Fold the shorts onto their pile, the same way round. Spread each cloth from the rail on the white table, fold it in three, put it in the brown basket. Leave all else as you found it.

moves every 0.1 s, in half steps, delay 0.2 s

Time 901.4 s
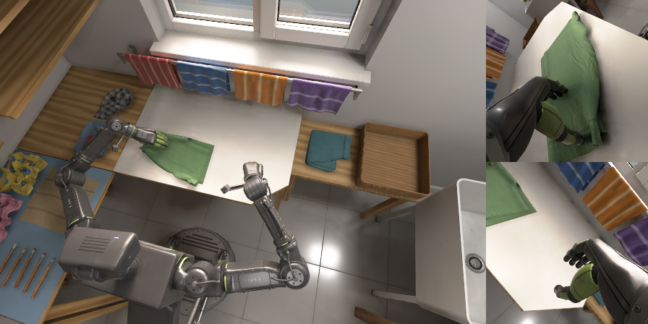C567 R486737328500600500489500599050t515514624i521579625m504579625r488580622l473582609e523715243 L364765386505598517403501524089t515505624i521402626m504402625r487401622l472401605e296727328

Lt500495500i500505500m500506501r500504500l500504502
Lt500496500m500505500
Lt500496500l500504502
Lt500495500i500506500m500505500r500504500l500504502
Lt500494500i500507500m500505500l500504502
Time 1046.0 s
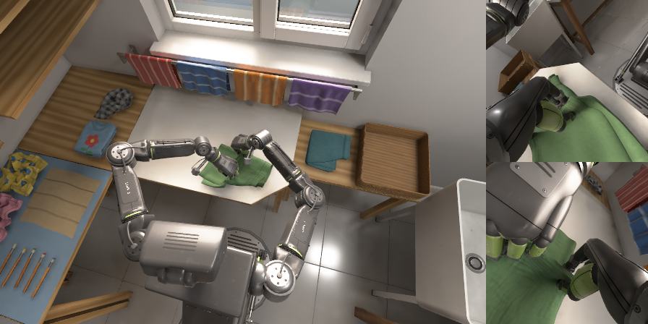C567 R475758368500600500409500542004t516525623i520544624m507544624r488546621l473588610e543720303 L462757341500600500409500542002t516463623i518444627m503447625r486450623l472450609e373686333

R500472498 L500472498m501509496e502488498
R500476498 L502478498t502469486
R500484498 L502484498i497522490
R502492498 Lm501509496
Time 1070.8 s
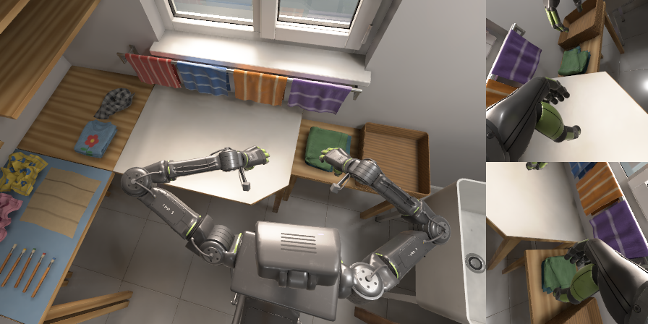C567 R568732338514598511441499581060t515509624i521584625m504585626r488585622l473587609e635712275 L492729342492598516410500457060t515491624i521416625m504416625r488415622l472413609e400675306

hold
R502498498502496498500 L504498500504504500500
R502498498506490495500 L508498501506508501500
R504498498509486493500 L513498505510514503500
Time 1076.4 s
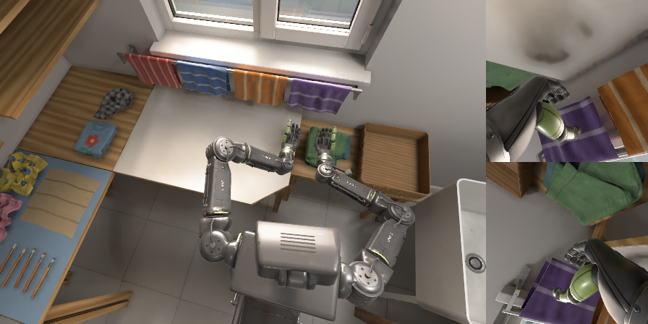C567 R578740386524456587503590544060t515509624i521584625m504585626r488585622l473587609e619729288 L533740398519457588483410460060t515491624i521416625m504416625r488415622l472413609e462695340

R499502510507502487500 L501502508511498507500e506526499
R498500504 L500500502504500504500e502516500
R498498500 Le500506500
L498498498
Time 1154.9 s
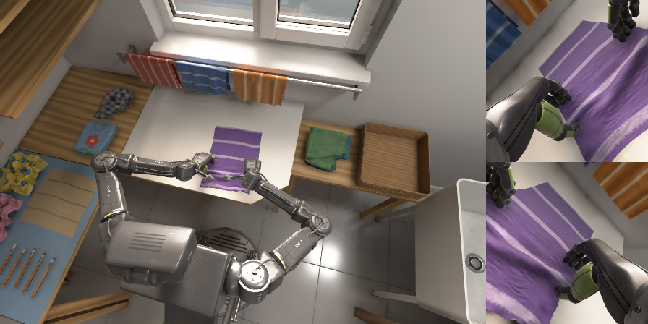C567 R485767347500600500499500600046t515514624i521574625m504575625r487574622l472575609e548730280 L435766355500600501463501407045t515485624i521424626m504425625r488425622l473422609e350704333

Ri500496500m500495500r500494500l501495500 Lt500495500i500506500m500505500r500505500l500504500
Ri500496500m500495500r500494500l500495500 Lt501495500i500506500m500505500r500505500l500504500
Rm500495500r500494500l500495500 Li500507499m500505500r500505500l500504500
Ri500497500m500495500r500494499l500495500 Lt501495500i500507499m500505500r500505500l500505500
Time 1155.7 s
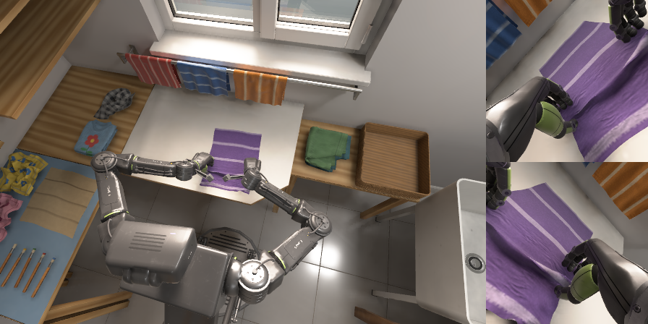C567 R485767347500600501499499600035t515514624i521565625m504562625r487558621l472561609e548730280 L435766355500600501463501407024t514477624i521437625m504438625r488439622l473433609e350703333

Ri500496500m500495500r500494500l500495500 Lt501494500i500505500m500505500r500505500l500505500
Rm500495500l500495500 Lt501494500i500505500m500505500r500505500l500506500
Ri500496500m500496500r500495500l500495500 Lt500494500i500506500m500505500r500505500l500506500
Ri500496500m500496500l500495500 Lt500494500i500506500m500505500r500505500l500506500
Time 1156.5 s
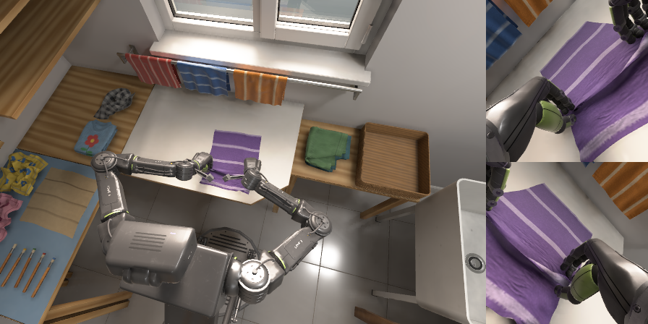C567 R485767347500600501499499600025t515514624i521556625m504551625r487548622l472549609e548730280 L435766355500600501463501407004t515468625i522448626m504449626r487451622l472447610e350703333

Ri500495500 Lt502481494i499510496m500505497
Ri500496500 L496508498t503472489i498515494m500507496
Ri500495499 Lt503471488i498516493m501508496
Rt500514500i499497499
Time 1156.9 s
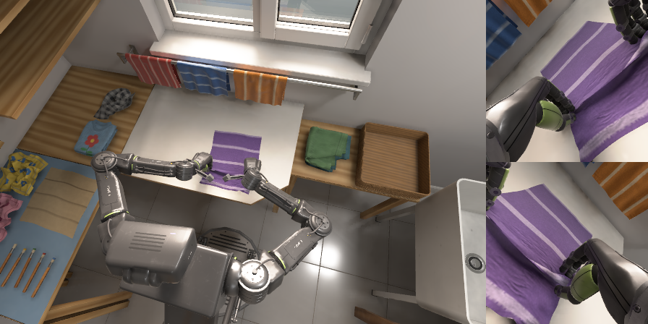C567 R485767347500600501499499600020t515514624i521551626m504546625r487547622l472549609e548730280 L435766355500600500463500407000t515465625i521451625m504451625r487453622l472451610e350703333

Rt501524497i499493497m500497498
R500510498t502533493i499490495m500494497 Lt503472488
Rt503529492i499488495
R500506500
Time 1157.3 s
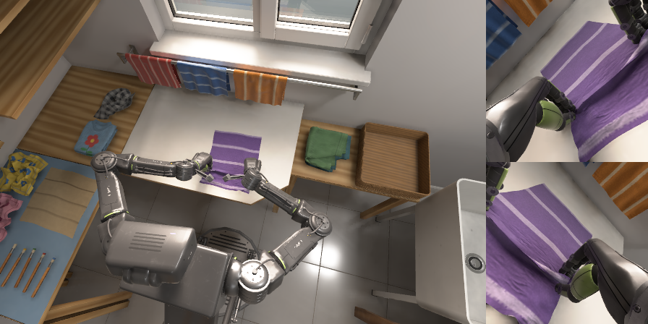C567 R485767347500600500499500600002t515528623i520545623m504544624r487547622l472549609e548730280 L435766355500600501463501407000t515464625i522451625m505452625r487453622l472451610e350703333

Rt503520493i498489495 L498508500
Rt503521493i500488494
R502508498t503522493
hold
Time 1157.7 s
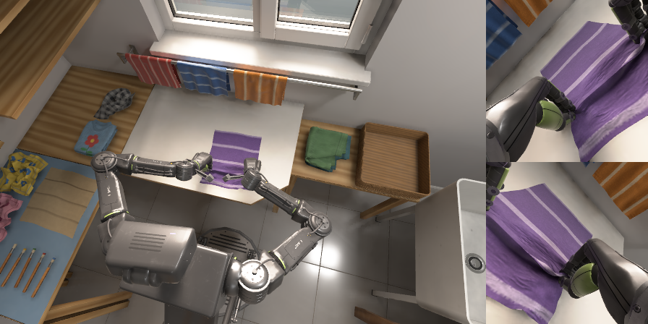C567 R485767347500600501499499600000t515532623i521545624m503543624r487547622l472549609e548730280 L435766355500600501462501407000t515464625i522451625m505452625r487453622l472451610e350703333

hold
hold
Rt503521492
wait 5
R502504500 L498504500
R502498500498502500500 L498500500
R500490502 L498492502500498500500
R500480502 L498482502
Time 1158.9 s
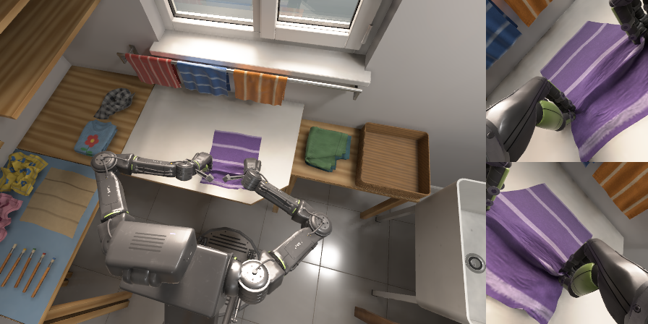C567 R485767346500600500499500600000t515533623i521546624m503544624r487547622l472549609e548730280 L435766355500600500463500407000t515464625i522451625m505452625r487453622l472451610e350703333

R500472500 L498474502
R498470498500500500500 L500472502
R498470500 L500474504
R500472504 L501474506
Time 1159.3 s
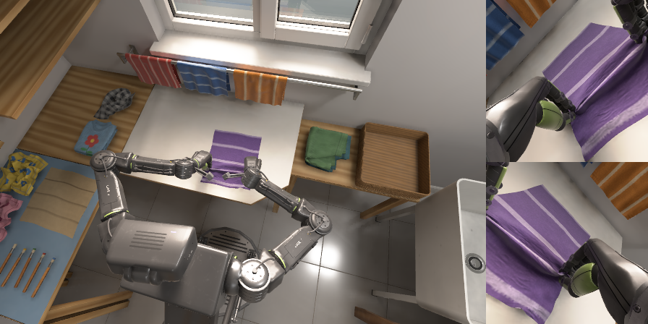C567 R485764347500600500500500600000t515533623i521546624m503544624r487547622l472549609e548728281 L435763356500600500463500407000t515464625i522451625m505452625r487453622l472451610e349702333

R503472506500502500500 L503474508498502500500
R502474504 L503474508
R502476504 L503474508
R503478506500502500500 L501476508
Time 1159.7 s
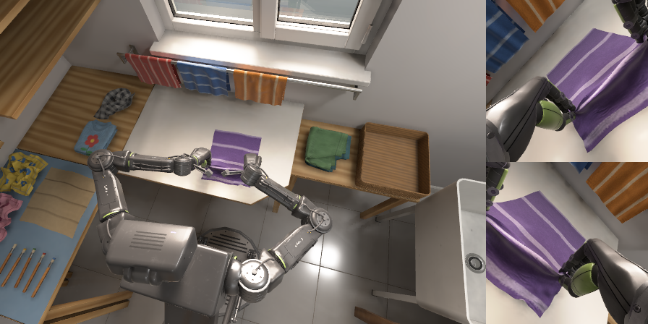C567 R485757348500600499501501600000t515533623i521546624m503544624r487547622l472549609e548725283 L436757357500600499462499407000t515464625i522451625m505452625r487453622l472451610e349699333

R502482504 L501484506
R500488502 L500488504
R500492500 L502492500502502500500
hold
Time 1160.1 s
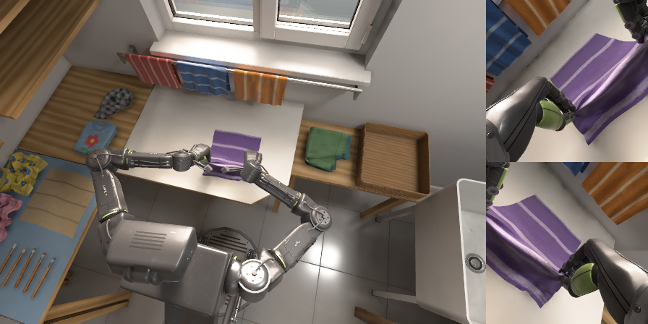C567 R486753349500600499502501600000t515533623i521546624m503544624r487547622l472549609e547724284 L436753359500600499462499407000t515464625i522451625m505452625r487453622l472451610e349697333

L500498498
hold
hold
hold
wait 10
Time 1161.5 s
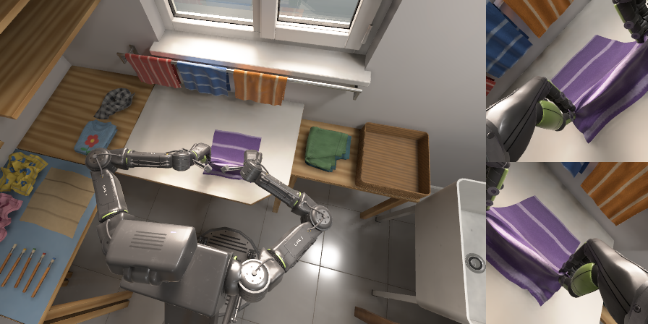C567 R486753350500600499502501600000t515533623i521546624m503544624r487547622l472549609e547723284 L436752359500600500462500408000t515464625i522451625m505452625r487453622l472451610e349697333

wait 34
R500490500 L500490502498500500500
R502482504 L501482506e506484501
R503472506498502500500 L503472510498500502500
R503464508496502500500 L503466512496502502500
R503460508496502500500 L503460514496502500500
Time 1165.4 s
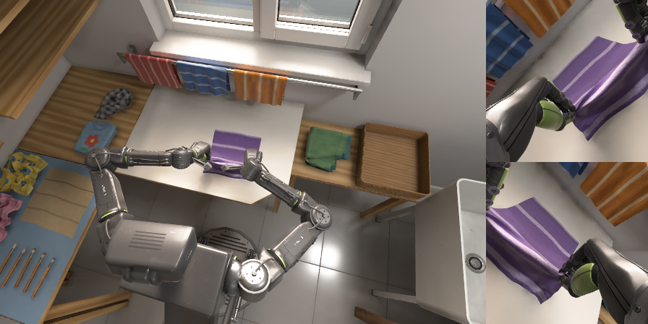C567 R486749351500600499502501600000t515533623i521546624m503544624r487547622l472549609e547721285 L436748361500600499462499408000t515464625i522451625m505452625r487453622l472451610e350694333

R503452510496502500500 L502454516496502500500
R503452508496500500500 L503450516496502502500
R505450510496500502500 L503450516496502502500
R505452510496502502500 L503452514496502500500
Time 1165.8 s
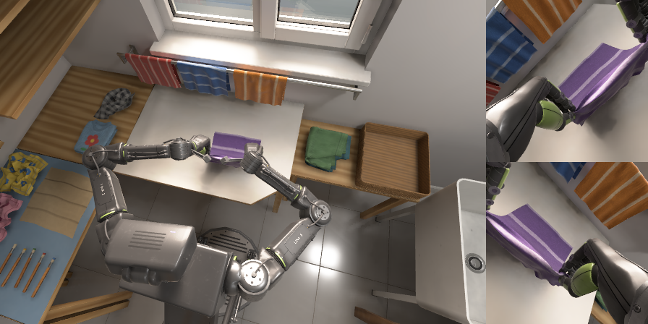C567 R487741353500600496503504600000t515533623i521546624m503544624r487547622l472549609e546718288 L437741364499600495460495408000t515464625i522451625m505452625r487453622l472451610e351691333

R503452510494502501500 L503452514496502500500
R503452508494502501500 L503452512494502503500
R503452508496502500500 L503452512494500503500
R503450508496500502500 L503452512494500501500e514474499
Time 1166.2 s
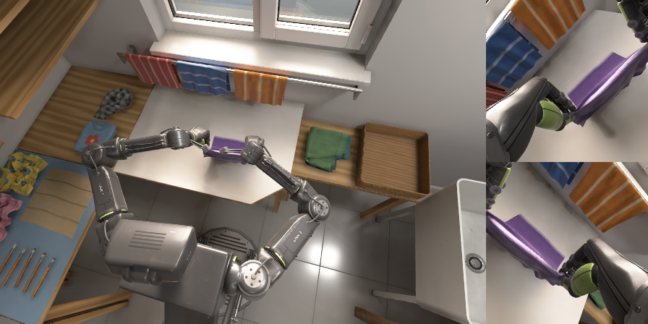C567 R488730355498600491504509600000t515533623i521546624m503544624r487547622l472549609e543710293 L438729367498600491459491409000t515464625i522451625m505452625r487453622l472451610e353685334

R503450508494500503500e488466517 L503452510494500501500
R503450508492500501500e487464515 L501450510494500503500
R503450508494500501500e487464513 L501450510494500503500
R503452508494500501500 L501452510494500503500
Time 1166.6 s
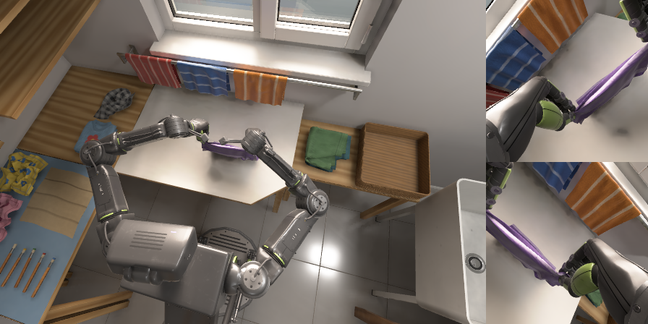C567 R488719357497599487505513599000t515533623i521546624m503544624r487547622l472549609e540703297 L439718370497599486459486410000t515464625i522451625m505452625r487453622l472451610e357680333

R503452508494500503500 L503452508494500503500
R501454506494500503500e489462509 L503454506494500501500e514492501
R502458504496500500500e492456503 L501458506496500500500e518484500
R502466504498500500500e496466500 L500468504496500502500
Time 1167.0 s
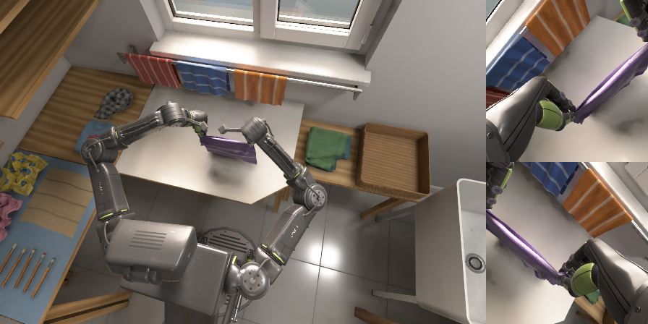C567 R489710359496598482505518598000t515533623i521546624m503544624r487547622l472549609e537696299 L439708372496598481459481411000t515464625i522451625m505452625r487453622l472451610e360676334

R500476502498500500500 L500476500
R500488500 L502488500
hold
hold
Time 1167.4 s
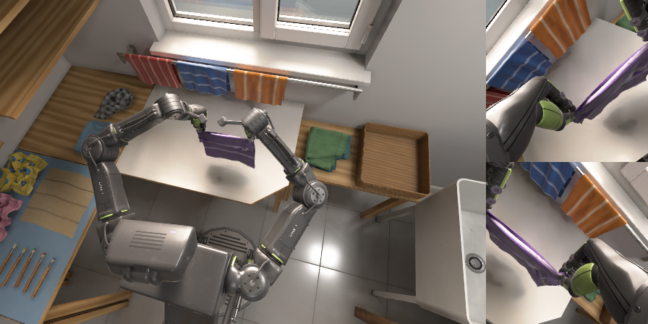C567 R489704360496598480505520598000t515533623i521546624m503544624r487547622l472549609e536690299 L439704373495598480459479411000t515464625i522451625m505452625r487453622l472451610e363673334

hold
hold
hold
hold
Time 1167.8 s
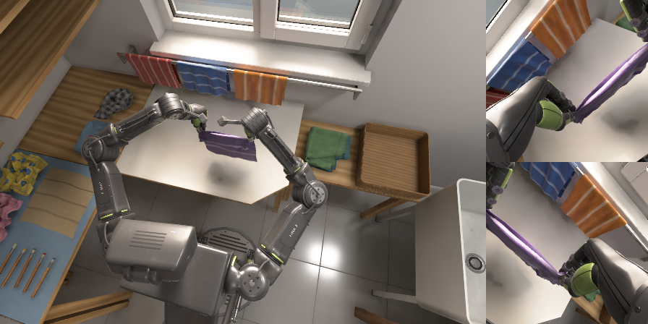C567 R489704360496598480505520598000t515533623i521546624m503544624r487547622l472549609e536690299 L439704373495598480459479411000t515464625i522451625m505452625r487453622l472451610e363673334

hold
hold
hold
hold
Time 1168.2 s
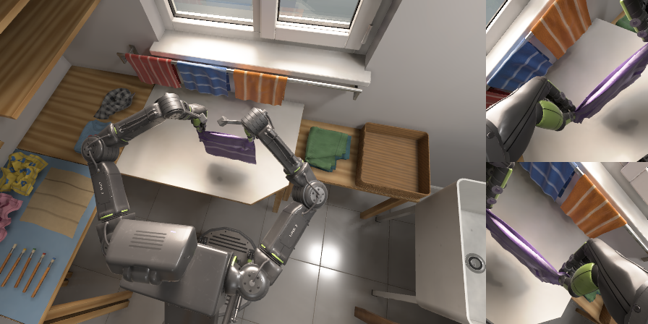C567 R489705360496598480505520598000t515533623i521546624m503544624r487547622l472549609e536690299 L439704373495598480459479411000t515464625i522451625m505452625r487453622l472451610e363673334

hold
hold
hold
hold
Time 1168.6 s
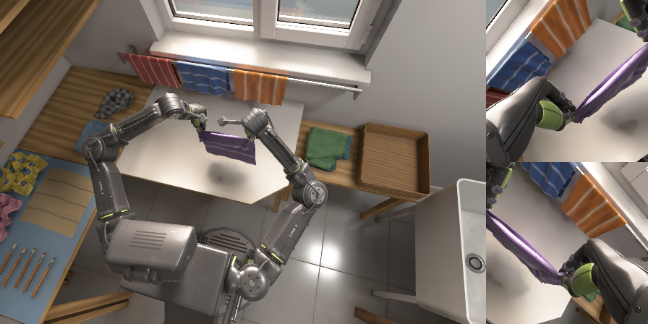C567 R489705360496598480505520598000t515533623i521546624m503544624r487547622l472549609e536690299 L439704373495598480459479411000t515464625i522451625m505452625r487453622l472451610e363673334

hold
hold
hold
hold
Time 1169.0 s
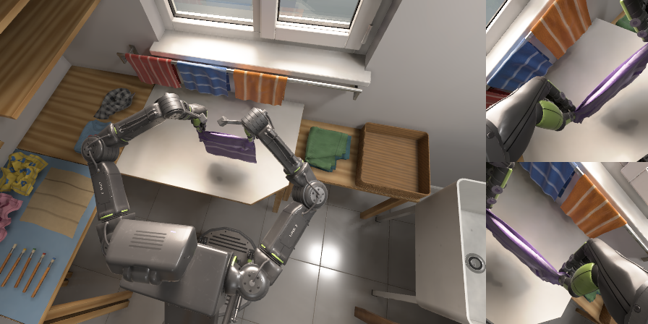C567 R489705360496598480505520598000t515533623i521546624m503544624r487547622l472549609e536690299 L439704373495598480459479411000t515464625i522451625m505452625r487453622l472451610e363673334

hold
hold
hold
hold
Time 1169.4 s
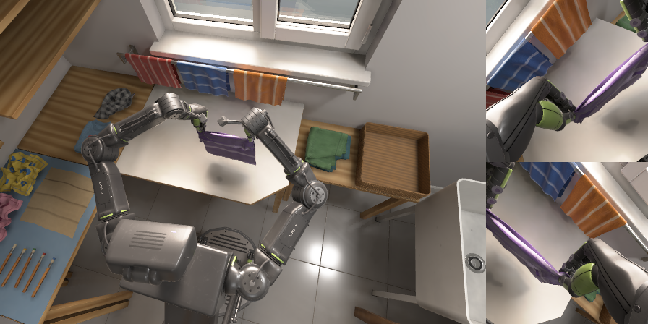C567 R489705360496598480505520598000t515533623i521546624m503544624r487547622l472549609e536690299 L439704373495598480459479411000t515464625i522451625m505452625r487453622l472451610e363673334

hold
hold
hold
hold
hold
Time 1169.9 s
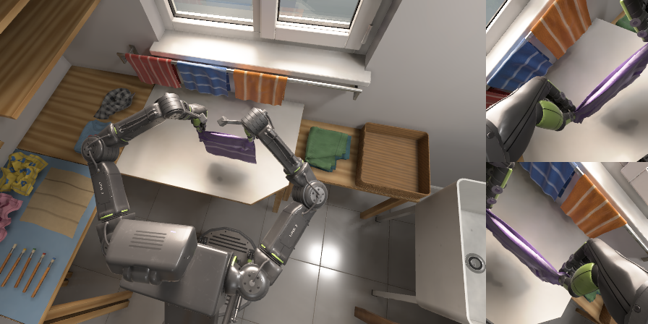C567 R489705360496598480505520598000t515533623i521546624m503544624r487547622l472549609e536690299 L439704373495598480459479411000t515464625i522451625m505452625r487453622l472451610e363673334

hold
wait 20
R497500492 L497500492
R495504486498500502500e506496495 L495504484
R492508479e511492491 L490508477498500500500
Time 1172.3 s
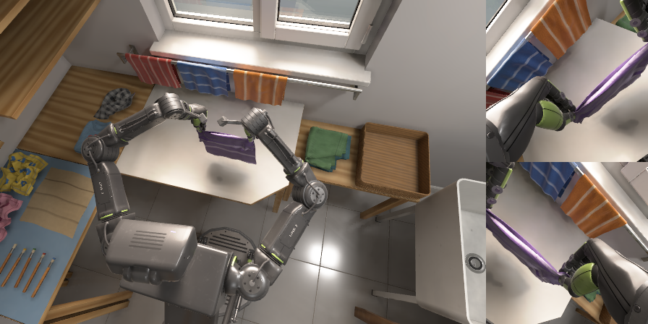C567 R489705360496598480505520598000t515533623i521546624m503544624r487547622l472549609e537690299 L439704372495598480459479411000t515464625i522451625m505452625r487453622l472451610e362673333

R489512473e515500489 L489512471
R487514469e513508491 L489516469
R487518469498498500500e508512495 L489518467498498500500
R489522469496500502500e508514495 L489520467
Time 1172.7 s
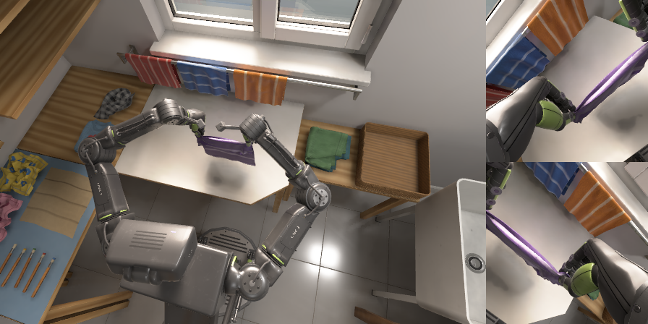C567 R486708355495598480504521598000t515533623i521546624m503544624r487547622l472549609e539690297 L437707367495598479459479411000t515464625i522451625m505452625r487453622l472451610e358674333

R489522469496500502500 L489522467498500500500
R491522469 L491522469496502500500
R491524469498500500500 L491524469
R491526471496500500500 L491526469498500500500
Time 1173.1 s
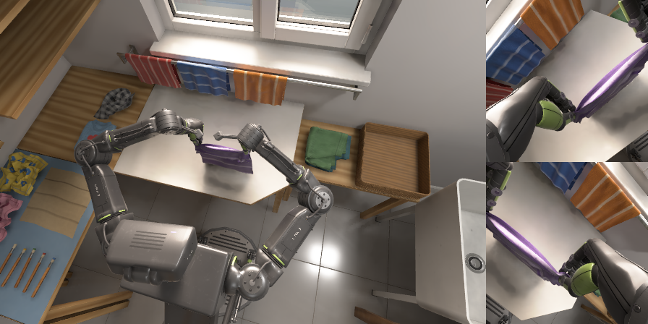C567 R484712349494597478504523597000t515533623i521546624m503544624r487547622l472549609e541693296 L435711361495597478459478411000t515464625i522451625m505452625r487453622l472451610e355676332

R491526471496500500500 L493528471496500500500
R493528471496500500500 L493528471
R493528471 L493526471498500502500
R493528471496500502500 L493528471496500502500
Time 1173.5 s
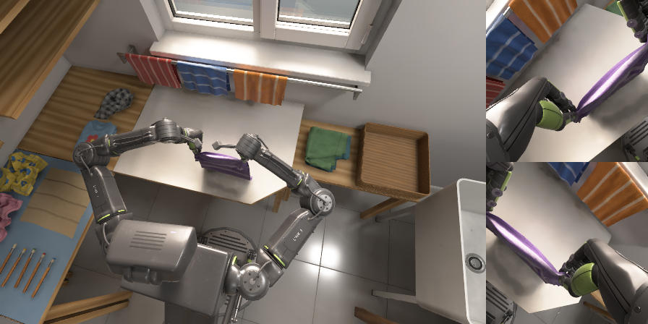C567 R482719342494597475504525597000t515533623i521546624m503544624r487547622l472549609e544697294 L433718354494597475459475412000t515464625i522451625m505452625r487453622l472451610e351680331

R493528471 L491528471
R493526471496500500500 L491526471496500500500
R493526469 L493526469
R493526471496500500500 L493526469496500500500e492506497
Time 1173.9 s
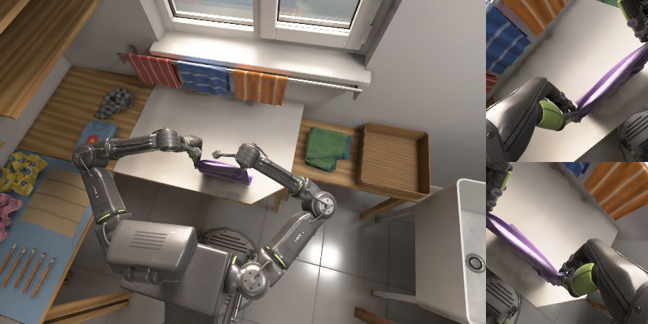C567 R481726336493596473504527596000t515533623i521546624m503544624r487547622l472549609e546701292 L431725348493596473459473413000t515464625i522451625m505452625r487453622l472451610e348682330

R491528471 L493526469496500500500e487504495
R491526469496498502500 L493524471496500500500
R493524469496500502500 L493524471496500502500
R493524471496500500500 L493524469496500502500
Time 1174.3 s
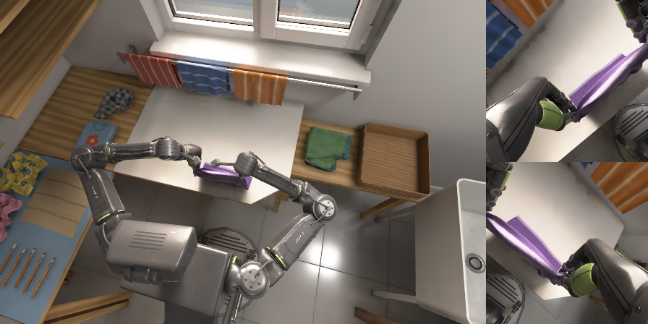C567 R479732329492595471503530595000t515533623i521546624m503544624r487547622l472549609e547705290 L430731341493595470459470414000t515464625i522451625m505452625r487453622l472451610e346684329

R493526471496500500500 L493524469496500500500
R493524472496500500500 L493524471496500500500
R494520474496500500500 L494520474
R496514480 L496514480498500500500
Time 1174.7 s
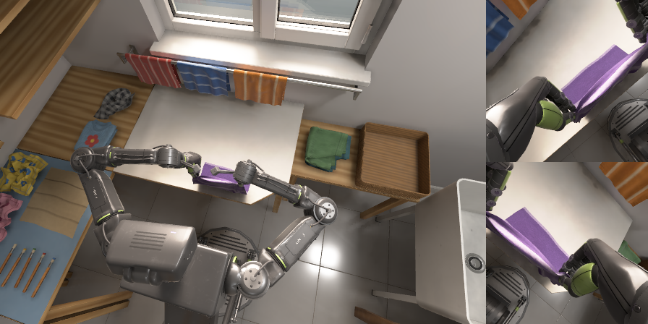C567 R477738323492594468503532595000t515533623i521546624m503544624r487547622l472549609e548708289 L428737335492594468460467414000t515464625i522451625m505452625r487453622l472451610e345686329

R498510484 L497510484
hold
R500500496
hold
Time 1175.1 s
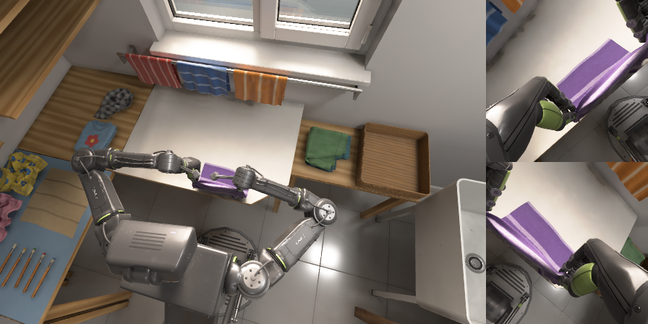C567 R477740320492594467503533594000t515533623i521546624m503544624r487547622l472549609e548710288 L427739332492594467460467415000t515464625i522451625m505452625r487453622l472451610e344688329

hold
hold
hold
hold
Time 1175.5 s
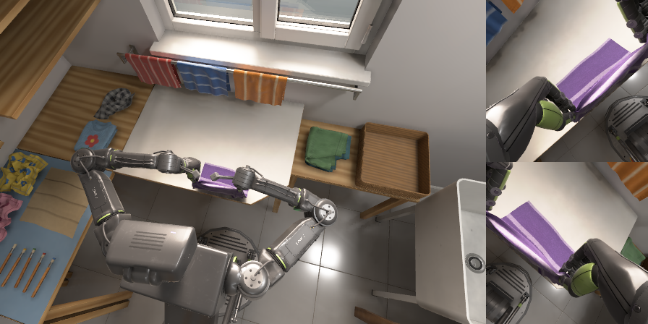C567 R477740320492594467503534594000t515533623i521546624m503544624r487547622l472549609e548710288 L427739332492594467460467415000t515464625i522451625m505452625r487453622l472451610e344688329

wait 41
R500502504498500502500 L502504504498500500500
R503508510494500503500 L503508510496500502500
R505512516492500501500 L503512516492500503500
R506516520492500501500 L506516522490500503500
R506520524490500503500 L506520526490500503500
